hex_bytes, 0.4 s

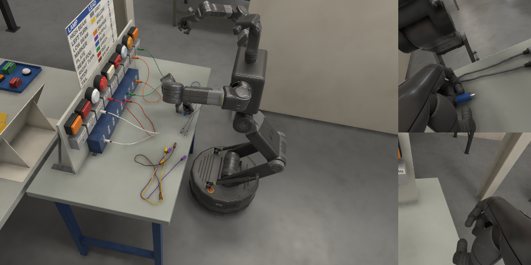R -24 1018 1791, -27 94 -22, -63 0 78, 12, tips 17 28 106, 17 66 108, 6 44 74, -10 40 66, -21 39 59. L 11 1298 1348, -1 97 -26, -100 1 10, 11, tips 17 -28 106, 18 -66 107, 6 -43 74, -10 -40 66, -22 -39 59. Base. Camera 1299, 6 73 68, 100 -8 0

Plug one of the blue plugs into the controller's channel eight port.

800809805800800800E0380080080080080080080080080080080080080080080083584879F800800800E2B8008008007F4804809800800800800800800800800800800800800
